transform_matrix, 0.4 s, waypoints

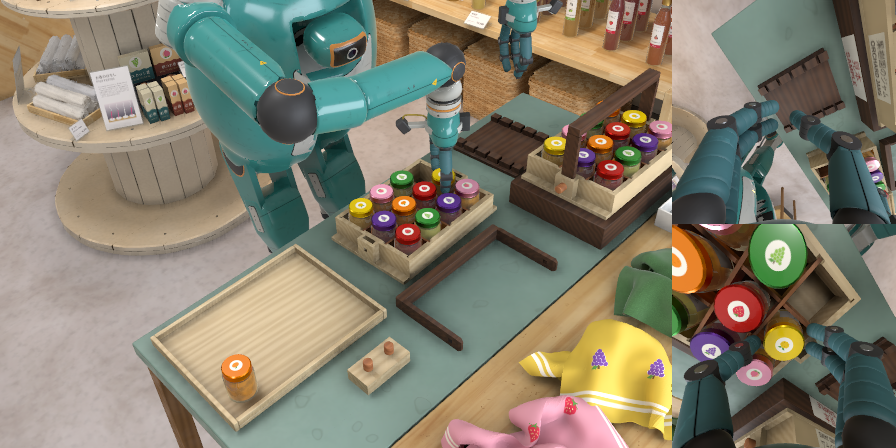R 394 24 871, -2 3 -100, -74 67 4, 50, tips 0 -35 145, 12 33 147, -12 32 147. L 340 296 961, -1 0 -100, 87 -50 -1, 12, tips 0 15 146, 12 -14 147, -12 -14 146. Base. Camera 1131 -807 1711, -60 46 -65, 66 74 -8
right matrix: -0.673 -0.740 -0.019 0.394 -0.740 0.672 0.033 0.024 -0.011 0.036 -0.999 0.871; gripper: 0.050; thumb: 0.000 -0.035 0.145; index: 0.012 0.033 0.147; middle: -0.012 0.032 0.147
left matrix: 0.499 0.866 -0.011 0.340 0.866 -0.499 0.000 0.296 -0.005 -0.009 -1.000 0.961; gripper: 0.012; thumb: 0.000 0.015 0.146; index: 0.012 -0.014 0.147; middle: -0.012 -0.014 0.146
base: 0.000 0.000 0.000

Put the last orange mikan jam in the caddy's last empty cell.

right matrix: -0.673 -0.739 -0.019 0.395 -0.740 0.672 0.033 0.023 -0.012 0.036 -0.999 0.879; gripper: 0.055; thumb: 0.000 -0.037 0.145; index: 0.012 0.036 0.147; middle: -0.012 0.035 0.147
left matrix: 0.499 0.866 -0.010 0.340 0.866 -0.499 0.000 0.296 -0.005 -0.009 -1.000 0.961; gripper: 0.011; index: 0.012 -0.013 0.147; middle: -0.012 -0.013 0.146
